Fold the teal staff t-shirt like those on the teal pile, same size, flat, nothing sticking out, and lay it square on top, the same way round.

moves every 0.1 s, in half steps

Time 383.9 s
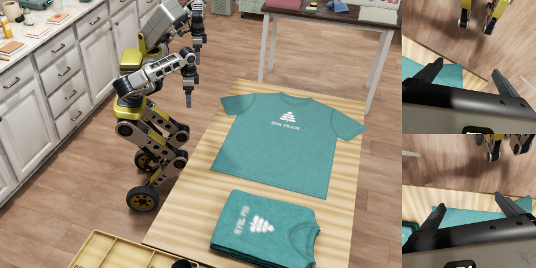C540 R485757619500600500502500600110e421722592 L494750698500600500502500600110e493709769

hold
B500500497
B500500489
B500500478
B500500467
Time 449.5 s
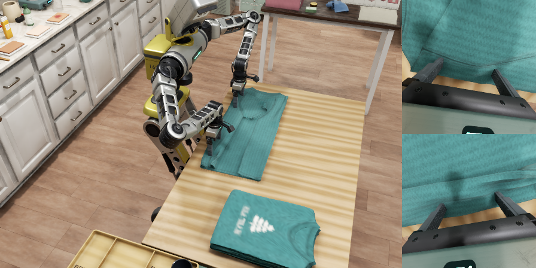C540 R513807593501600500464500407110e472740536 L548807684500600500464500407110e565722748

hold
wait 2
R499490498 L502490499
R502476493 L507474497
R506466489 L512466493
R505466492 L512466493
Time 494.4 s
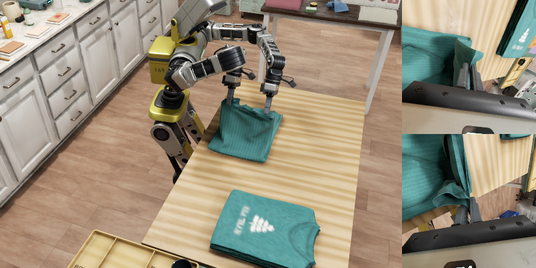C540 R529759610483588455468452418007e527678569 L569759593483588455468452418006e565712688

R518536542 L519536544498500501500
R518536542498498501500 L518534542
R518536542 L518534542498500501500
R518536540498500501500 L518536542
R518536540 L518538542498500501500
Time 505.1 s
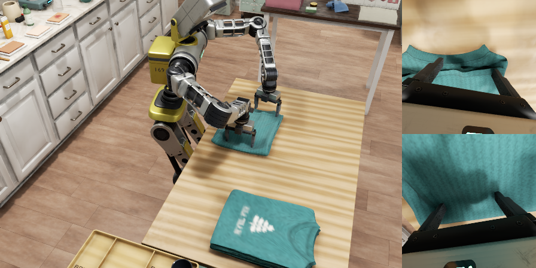C540 R543806598500600500593500464110e514720540 L581804657500600500581499441109e569719721

L511502530
L509496524
L509474524
L508450527
L499432520
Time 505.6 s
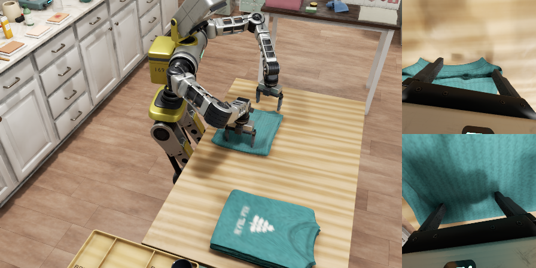C540 R543806598500600500593500464110e514720540 L584799664500600500581499441109e568715729

L488432513
L489458504
L496486501
L500500500
hold
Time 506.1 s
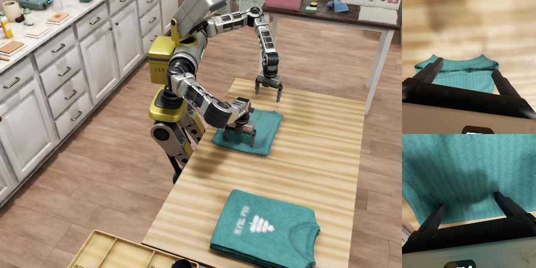C540 R543806598500600500593500464110e514720540 L582789666500600500581500441109e566710733

hold
hold
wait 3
R500484500500498500490 L507500497500518500460
R500464500500498500490 L515498494500536500460
R500446500500500500490 L523494493500556500460
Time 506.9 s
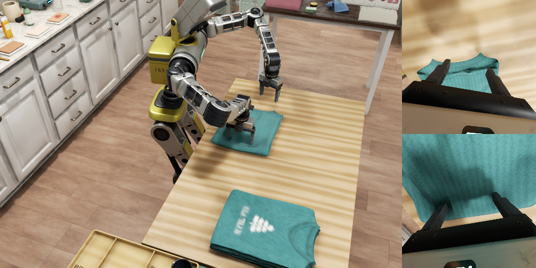C540 R543801598499600500593500464096e513718539 L584789665500600500569500427069e567711732

R499436503499502498460 L527490492500570500477e503496486
R499436513500512500462 L531490490500582500500
R497442527500524500500 L532490490500588500500
R498452533500530500500 L535490491500594500500
R496462534500530500500e525476520 L539488489500596500500
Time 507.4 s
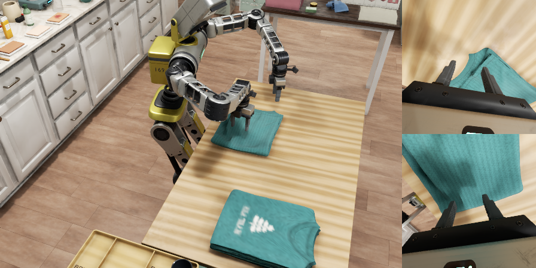C540 R542785604500600500586500448058e513712540 L593786663500600500495500400058e568712728

R496476534500532500500e528480522 L539490489500598500500
R498486535500532500500 L536490488500598500500
R497494536501530502500 L536490488499598498500
R496498534500530500500 L538488488499598498500
R498500533500530500500 L537490490500596500500
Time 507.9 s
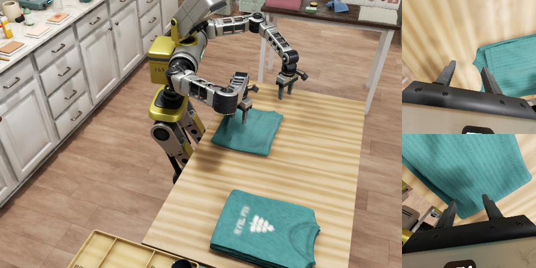C540 R541783613500600499567499426058e521709546 L603783660500600500418500442058e569714722

R498500533500530500500 L533490492500592500500
R498502529500526500500 L531490490500584500500
R497502525502522499500 L527492492500572500500
R499500520502518499500 L521494492499556498500
R499500513500512500500 L516496496499540498500
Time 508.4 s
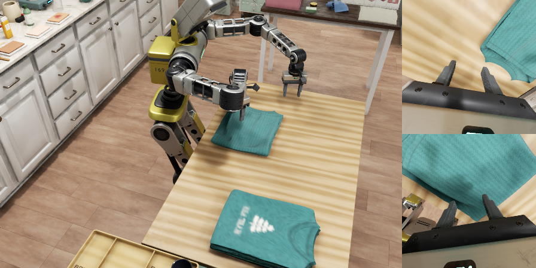C540 R541783620500600500550500413058e527709551 L610781658500600500400500505058e570715716

R498500507500506500500 L508498499500522500500
R499500503
hold
hold
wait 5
B500500497
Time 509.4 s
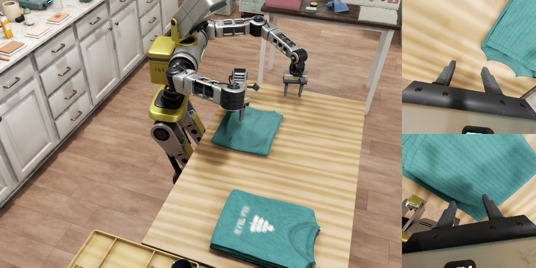C540 R540783620500600500549500413058e528709552 L611781658500600500401500511058e570716716

B500500489
L500498500 B500500477
L499498498 B500500464
R499500498 B500500452
B500500443
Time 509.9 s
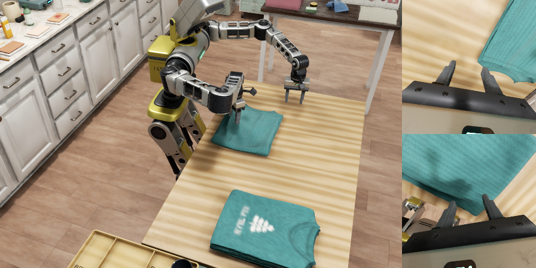C540 R535783612500600500537500407058e516709547 L610780640500600500403500523058e575715705

L499500498 B500500435
B500500429
L499500498 B500500425
B500500423
B500500423
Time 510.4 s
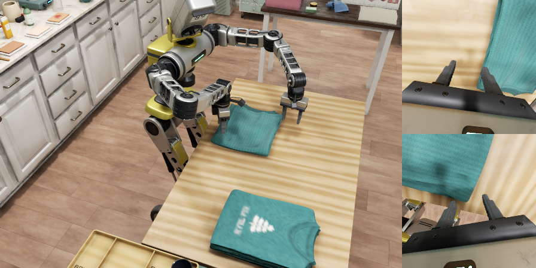C540 R519783597500600500511500401058e484709539 L599780603500600500413500549058e583715676

B500500426
B500500430
B500500436
B500500444
B500500454
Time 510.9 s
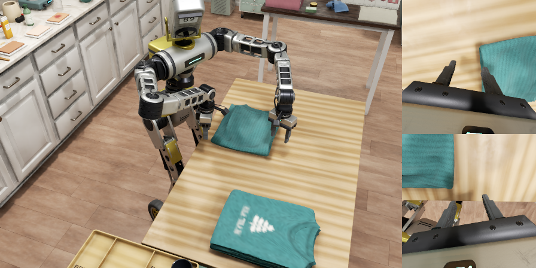C540 R503783588500600500486500401058e454709540 L582780575500600500427500568058e584715648

B500500465
L503500501 B500500477
B500500489
R503500501 L503500503
hold
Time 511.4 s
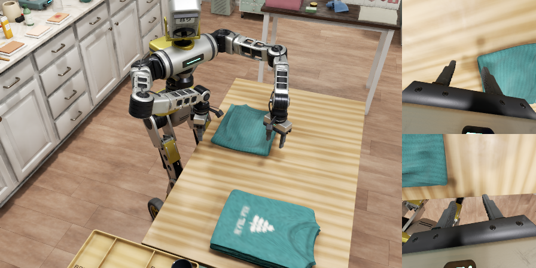C540 R499783586500600500481500402058e445709542 L577780569500600500431500572058e583715640

R500500500
hold
hold
hold
R505500509500502500500 L501500504500508500500
R511500517 L503500507500518500500
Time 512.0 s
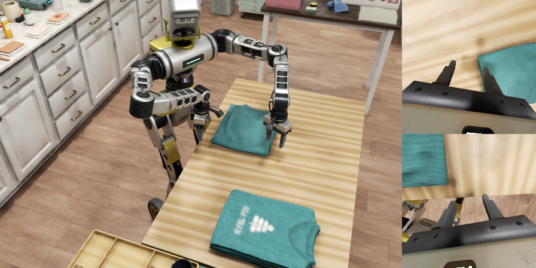C540 R499783587500600500480500402058e446709542 L577780569500600500433500574058e583715640

R518500523500504500500 L502502512500528500500
R522502528500506500500 L501504515500536500500
R523502527500506500500 L498506516500540500500
R525502525500506500500 L498506516500538500500
R522502524500506500500 L495506515500538500500
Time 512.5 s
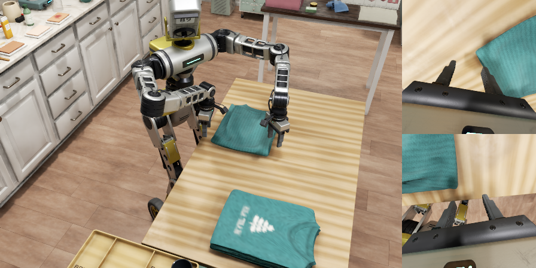C540 R505783593500600500475500403058e456710544 L577782573500600500459500591058e585716644

R521504522500506500500 L494508513500538500500
R522506517500506500500 L492510512500538500500
R521506516502506499500 L491510510500538500500
R520504512502506499500 L489510511503538501500
R519506510504504499500 L487512509504538500500
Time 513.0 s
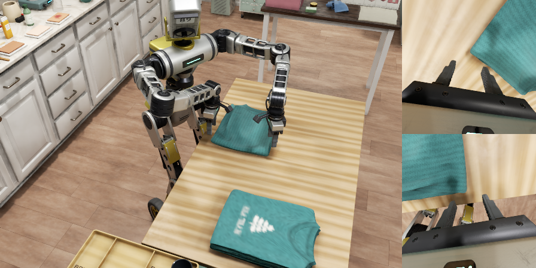C540 R510784598500600500470500405058e464711546 L575784576500600500495500600058e587717646

R521512509507504497500 L482516509508536499500
R522518507511506496500 L479522512512534498500
R522524507515506494500 L473526514516534496500
R519528505515506494500 L472528515516534496500
R516524502511504496500 L477522513512528498500
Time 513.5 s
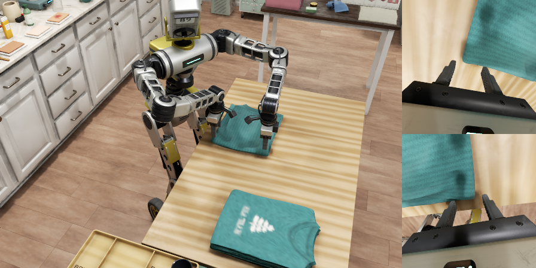C540 R516790600504599511465512407058e464717546 L569790579504599511527488595058e584719642

R511518500507502495500 L482516509508518499500
R506510500 L491508505504508500500
R502504499502500499500
R500500500 L500500500500500500500
L500500500
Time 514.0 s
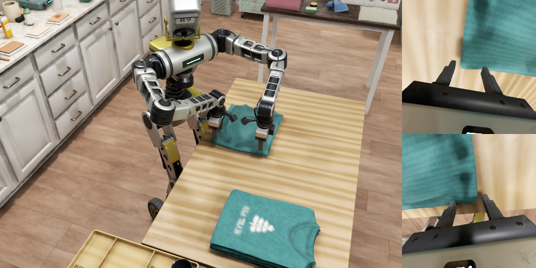C540 R518792600506599515465516408058e463720545 L566792581505599514536485592058e583720640

hold
hold
R500518500e505504502 L500520500e498500501
R500538500e508512503 L500538500e497518497
R500548500e507522502 L500548500e493524494
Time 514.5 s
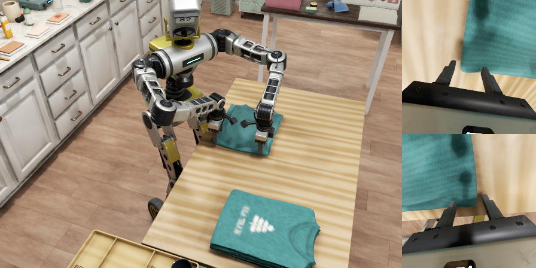C540 R517798600505599514465515408058e464721546 L566797581505599514535485592058e582722640

R500546500 L500546500e493524494
R500536500 L499536498
R498530501 L498530501
R500522500 L500522500
R500516500 L500516500
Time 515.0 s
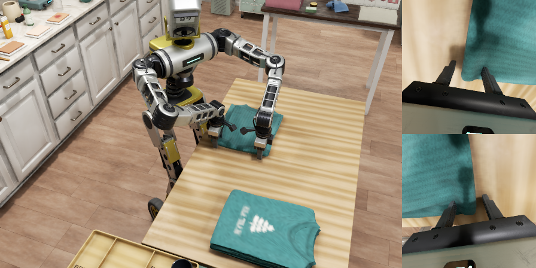C540 R517806600506599515465516408058e465726546 L566806581505599514535485592058e581727638

R500510500 L500510500
R500506500 L500506500
hold
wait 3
R502502506504500499497 L502502506504500499497
R504502509506500498500 L504502509507500497500
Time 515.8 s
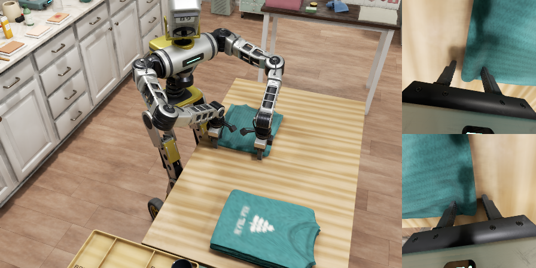C540 R518807601506599516465517408056e465727546 L566807581506599516535483592055e581727638

R504504509506500498497 L504502509506500498497
R502504506
R501504502502500499497 L501504504500500500497
hold
R501504502500500500497 L501502502502500499497
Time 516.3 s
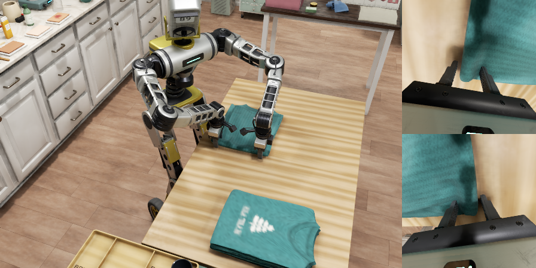C540 R518807601507598517465519408047e464727546 L567807582507598517535482592047e581727638

hold
hold
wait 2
R502502506506500498497 L502502506506500498497
R504502509511500496500 L504502509509500496500
R505502507507500497497 L503502507507500497497
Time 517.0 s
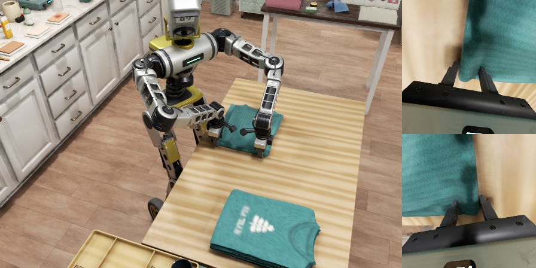C540 R518806602508598520465521409046e463728546 L567806583508598520535478591045e580727637

hold
R503504503502500499497 L501504504501500502497
hold
R501504504502500499497 L501502502500500500497
hold
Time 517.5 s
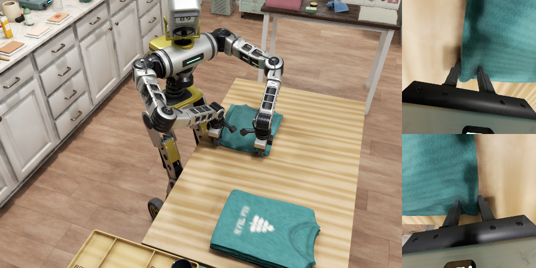C540 R518807603508597521465523409038e463729546 L567807583508597521535477591037e580727637

R501504502502500499497 L502502499502500499497
L502502499
R500502500500500500497
hold
hold
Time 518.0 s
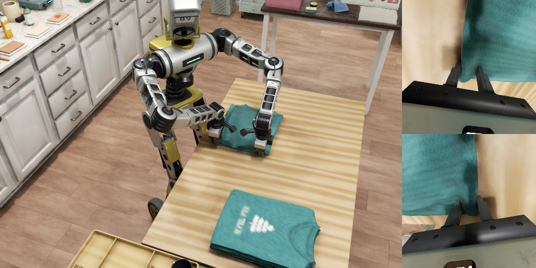C540 R519807603508597521465523409033e463729546 L567807583508597522535476591034e579727637

R501498502489500504497 L503500501487500505497
R501496504478500509500 L503496503476500509500
R504494505470500511497 L502494506470500511497
R501496504470500511500 L502496506472500511500
R501498504481500507497 L501498504481500507497
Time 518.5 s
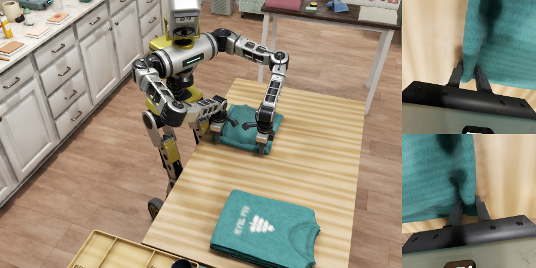C540 R519806604501600503464503407028e474725551 L568806584501600503536497593028e588726648

hold
R499502498500500500497 L499500498500500500497
hold
L500502500
hold
R500500500
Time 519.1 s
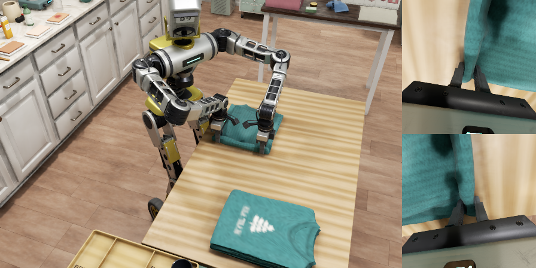C540 R519805604500600500464500407023e476725552 L568806585500600500536500593023e588726649

hold
R501500502500500500490 L501500502500500500490
R502500506500500500490 L502498506500500500490
R504500509500500500493 L503498507500500500492
R502502506500500500493 L502500506500500500493
R501502502501500502495 L503502503500500500494
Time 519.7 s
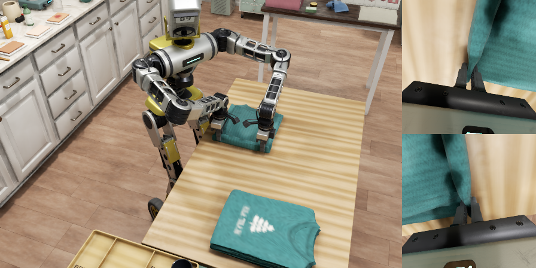C540 R519805605500600500464500407010e477725552 L568805586500600500536500593010e589726650

R500502500501500502495 L503504501500500500495
R501504502500500500500 L500504500
hold
hold
R498490501498500501500 L502490499498500501500
